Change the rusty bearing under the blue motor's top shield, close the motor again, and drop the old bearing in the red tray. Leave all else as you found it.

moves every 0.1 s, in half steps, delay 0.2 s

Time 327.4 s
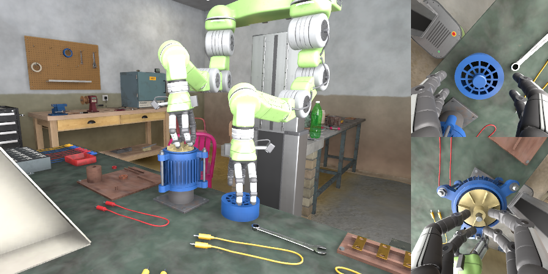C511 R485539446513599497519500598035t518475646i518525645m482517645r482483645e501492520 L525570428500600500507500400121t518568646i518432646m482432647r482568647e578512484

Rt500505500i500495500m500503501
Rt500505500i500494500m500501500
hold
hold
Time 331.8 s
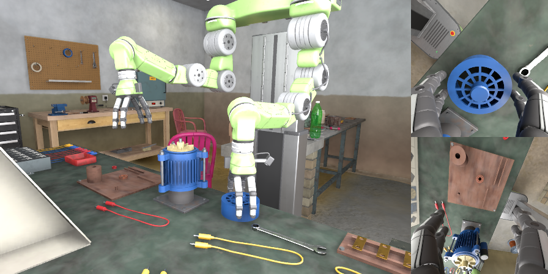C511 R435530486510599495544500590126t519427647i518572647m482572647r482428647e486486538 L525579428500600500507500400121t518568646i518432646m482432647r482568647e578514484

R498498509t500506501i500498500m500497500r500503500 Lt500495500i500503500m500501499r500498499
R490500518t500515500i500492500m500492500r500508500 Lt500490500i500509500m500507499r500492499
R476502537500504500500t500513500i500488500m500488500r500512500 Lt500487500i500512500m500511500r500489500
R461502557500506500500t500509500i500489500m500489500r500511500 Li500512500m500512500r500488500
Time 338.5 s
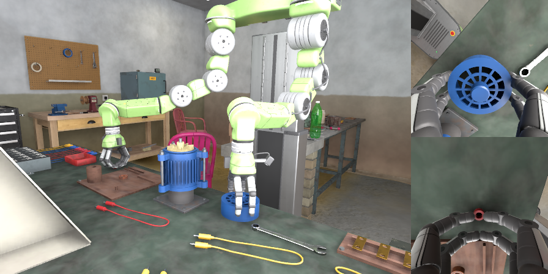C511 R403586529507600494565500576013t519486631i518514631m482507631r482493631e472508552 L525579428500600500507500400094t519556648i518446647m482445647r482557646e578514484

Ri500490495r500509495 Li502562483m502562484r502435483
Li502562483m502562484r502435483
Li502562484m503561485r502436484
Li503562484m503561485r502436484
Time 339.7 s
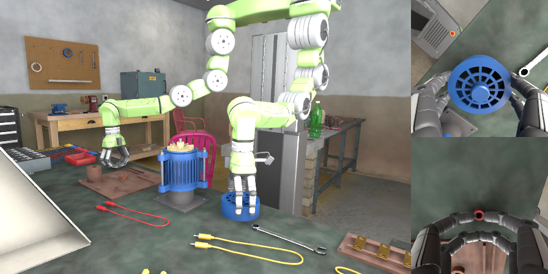C511 R403586529507600494565500576012t519486631i518514631m482506630r482494630e472508552 L525578428500600500507500400094t519556648i518446647m482445647r482557646e578513484

R503434500e502488501 L501422498500488500500i503562483m503561484r503436483e494482492
R504412498500506500500e506472500 L498412490500458500500i503562483m503562484r503435483e494488492
R510402495500514500500 L496412483501424498500i503562483m503562484r503435483
R517396483501520498500 L496410478501408498500i503562484m503561485r503436484
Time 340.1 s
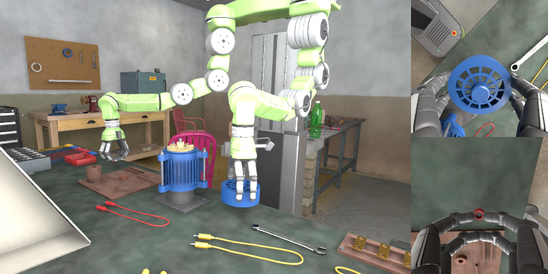C511 R403576529506600494565500576012t519486631i518514631m482506630r482494630e473506552 L525566428500600500512500401094t519556648i518446647m482445647r482557646e578511484

R528400471501524498500 L497412476500406500500i503562484m503561485r503436484
R540406458500528497500 L498416475500406500500i503562484m503561485r503436484
R550416448500528497500e508486491 L501420472502406501500i503562484m503561485r503436484e481450470
R559430438501528498500e508500488 L505426467502406501500i503562483m503562484r503435483e481464467
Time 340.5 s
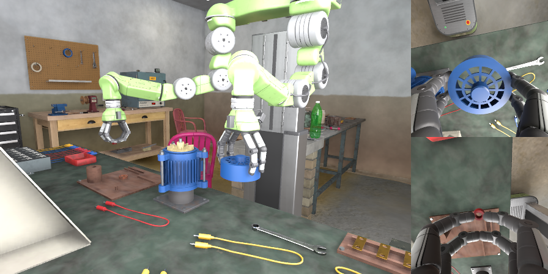C511 R406555525505600494575500566012t519486631i518514631m482506630r482494630e477499551 L524547423500600500568499426094t519556648i518446647m482445647r482557646e574501480

R565442429500528500500e510506485 L504434461500406500500i503562483m503562484r503435483e481464464
R570452426500528500500e512506486 L508448457500412500500i503562483m503562484r503435483e485462466
R573462423498528499500 L513460458500424500500i503562484m503561485r503435484e489470467
R574470421498526499500 L513476466500446500500i503562484m503561485r503436484e493484475
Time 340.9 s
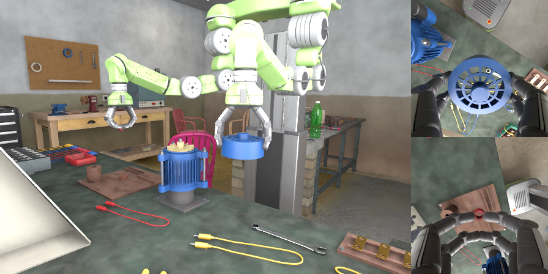C511 R418539512504600493587500549012t519486631i518514631m482506630r482494630e483499548 L524531416500600500599500488094t519556648i518446647m482445647r482557646e571492473

R577476421500524497500 L511490478500466500500i503562484m503561485r503436484
R577480421500524497500 L509498489500484500500i503562483m503562484r503435483
R574486421500524497500 L505498497497494500500i503562483m503562484r503435483
R574488421498522499500 L502498501i503562483m503562484r503435483
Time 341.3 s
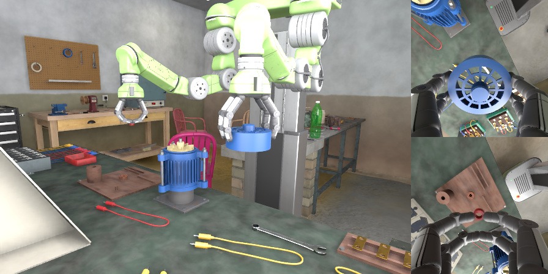C511 R433532495502600492595501531012t519486631i518514631m482506630r482494630e489499543 L526526409500600501595500531094t519556648i518446647m482445647r482557646e569487468

R574490421500522500500 Li503562483m503561484r503435483
R574494421500520500500 Li503562483m503561484r503436483
R575496420498520499500 Li503562484m503561485r503436484
R575498420498520499500 Li503562484m503561485r503436484
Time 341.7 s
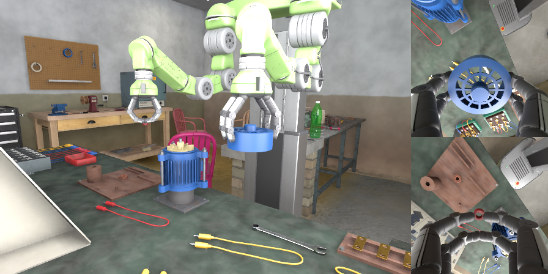C511 R449530478501600492599500514012t519486631i518514631m482506630r482494630e494499536 L526526408500600500594500533094t519556648i518446647m482445647r482557646e569487468

R574498421498520499500 Li503562484m503561485r503436484
R574498421498520499500 Li503562483m503561484r503436483
R573500423497520500500 Li503562483m503562484r503435483
R566508430497520500500 Li503562483m503562484r503435483
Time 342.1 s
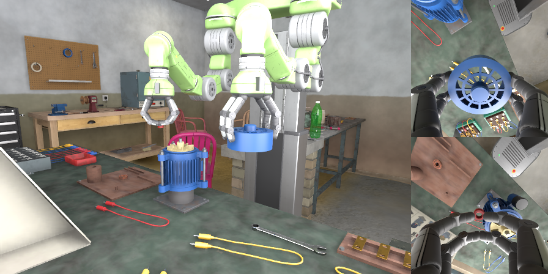C511 R465530459500600492600500498012t519486631i518514631m482506630r482494630e497500526 L526526408500600500594500533094t519556648i518446647m482445647r482557646e569487468

R554516444498520499500 Li503562484m503561485r503436484
R530518468498512499500 Li503562484m503561485r503436484
R509514492 Li503562484m503561485r503436484
R499506504 Li503562483m503561484r503435483
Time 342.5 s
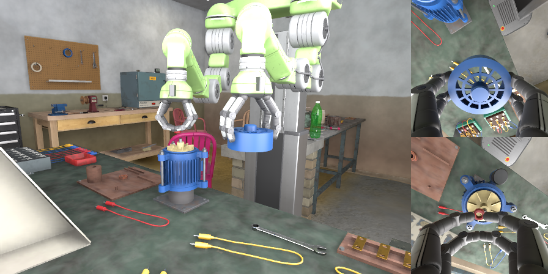C511 R479532444498600493599500483012t519486631i518514631m482506630r482494630e501502515 L527526408500600500594500533094t519556648i518446647m482445647r482557646e569487468

Re503470518 Li503562483m504562484r503435483
Li503562483m504562484r503435483
L500498503i504562483m504561484r503435483
Li504562484m504561485r504436484
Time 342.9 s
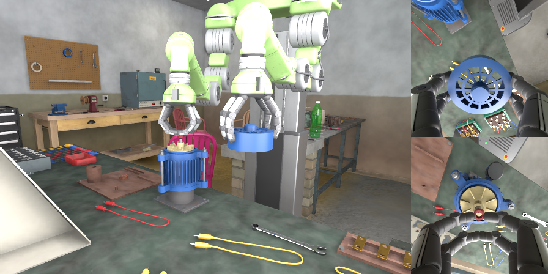C511 R480534442499600492598500482012t519486631i518514631m482506630r482494630e502504514 L526526408500600500594500533094t519556648i518446647m482445647r482557646e569487468

Li504562484m504561485r504436484
Li504562484m504561485r504436484
Li504562483m504561484r504435483
Li504562483m504562484r504435483
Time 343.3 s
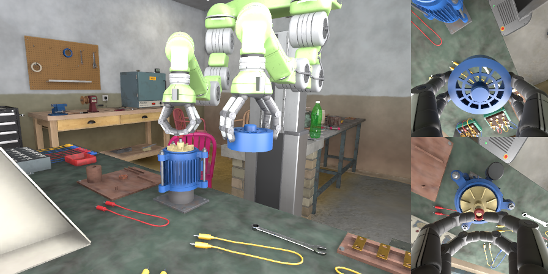C511 R480534442499600492598500482012t519486631i518514631m482506630r482494630e502504514 L526526408500600500594500533094t519556648i518446647m482445647r482557646e569487468

Li504562483m504562484r504435483
Li504562483m504561484r504435483
Li504562483m504561484r504435483
R499498504 Li504562484m504561485r504436484
Rt500507496i500491496e504466517 L499498504i504562484m504561485r504436484
R499500504 Li504562484m504561485r504436484
Re504466517 Li504562483m504561484r504435483
Li504562483m504562484r504435483
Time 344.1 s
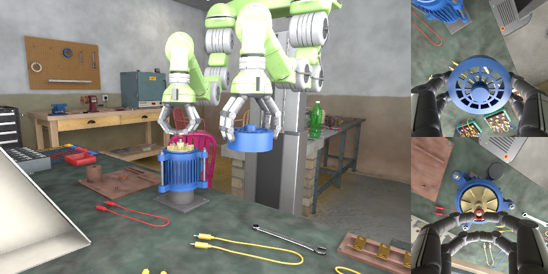C511 R480534442499600492598500482012t519486631i518514631m482506630r482494630e501504514 L526526408500600500594500533094t519556648i518446647m482445647r482557646e569487468

Li504562483m504562484r504435483
R502500504 Li504562483m504561484r504435483
R500504506 Li504562483m504561484r504435483
R500506506 Li504562484m504561485r504436484
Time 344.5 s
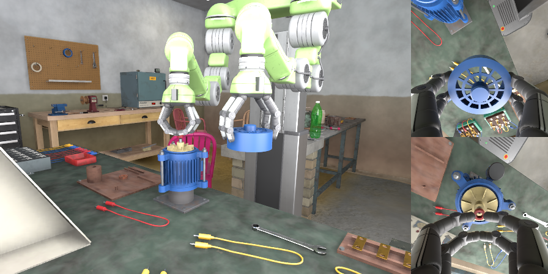C511 R480534442499600492598500482012t519486631i518514631m482506630r482494630e501504515 L526526408500600500594500533094t519556648i518446647m482445647r482557646e569487468

R500504503 Li504562484m504561485r504436484
R500502503 Li504562484m504561485r504436484
R500500503e500494506 Li504562483m504561484r504435483
R500500503e502490504 Li504562483m504562484r504435483
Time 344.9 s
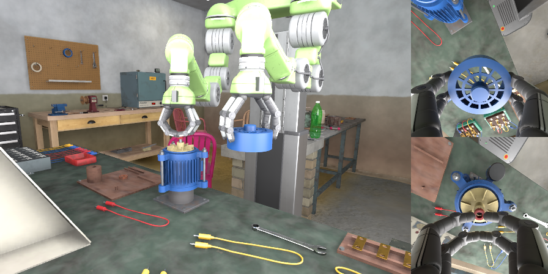C511 R480535443499600492598500482012t519486631i518514631m482506630r482494630e501505515 L526526408500600500594500533094t519556648i518446647m482445647r482557646e569487468

R500502503 Li504562483m504562484r504435483
Li504562483m504561484r504435483
R500500503 Li504562483m504561484r504435483
R500500503 Li504562484m504561485r504435484
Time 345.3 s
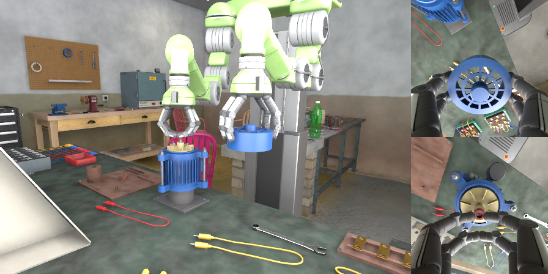C511 R480536443499600492598500482012t519486631i518514631m482506630r482494630e502504516 L526526408500600500594500533094t519556648i518446647m482445647r482557646e569487468

R500504503 Li504562484m504561485r504436484
R500506503 Li504562484m504561485r504436484
R500508503 Li504562483m504562484r504435483
R500508503i501490494 Li504562483m504562484r504435483
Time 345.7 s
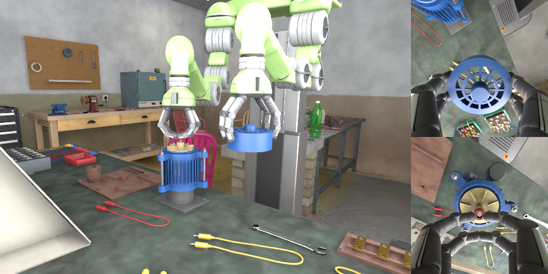C511 R480537443499600492598500482012t519486631i518514631m482506630r482494630e502505516 L526526408500600500594500533094t519556648i518446647m482445647r482557646e569487468

Li504562483m504562484r504435483
R502508504 Li504562483m504561484r504435483
Li504562483m504561484r504435483
Li504562483m504561484r504435483
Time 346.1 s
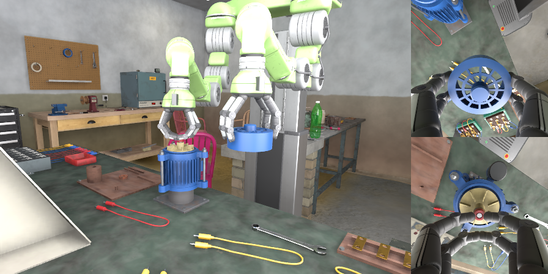C511 R480537442498600492598500482012t519486630i518514631m482506630r482494630e502505516 L526526408500600500594500533094t519556648i518446647m482445647r482557646e569487468

R500504503 Li504562484m504561485r504435484
Li504562484m504561485r504436484
R500506503t500509495i501484492m500486491r500514491 Li504562484m505561485r504436484
R500510503t500514491i501478486m500480485r500520485 Li504562483m505562484r504435483
R502516504i501477485m500479484r500521484 Li504562483m505562484r504435483
R500524506t499515491 Li504562483m505562484r504435483
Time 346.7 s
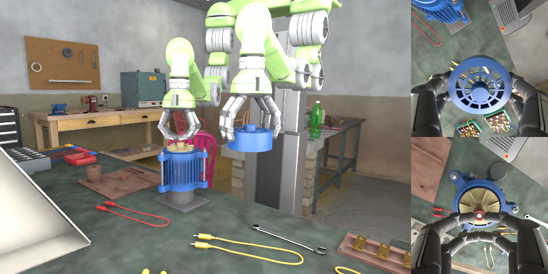C511 R480538442498600492598500482013t519486630i518515630m482506630r482494630e502505516 L526526408500600500594500533094t519556648i518446647m482445647r482557646e569487468

R500530506i501477486m500480485r500521485 Li505562483m505562484r504435483
R500536506 L500498500i505562483m505561484r505435483
R500536503 Li505562483m505561484r505435483
R500536503 Li505562483m505561484r505435483
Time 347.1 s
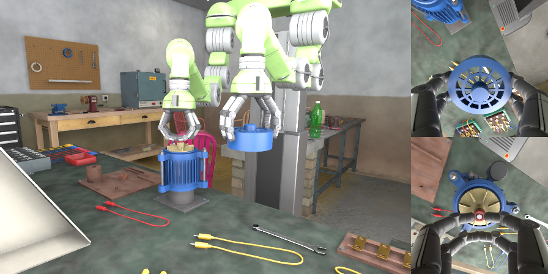C511 R480538443498600491598500482013t518486629i518515629m482505629r482495630e502506516 L527526408500600499594500533094t519556648i518446647m482445647r482557646e569487468

Lt498461496i505562484m505561485r505435484
Li505562484m505561485r505436484
Li505562484m505561485r505436484
Li505562483m505562484r505435483
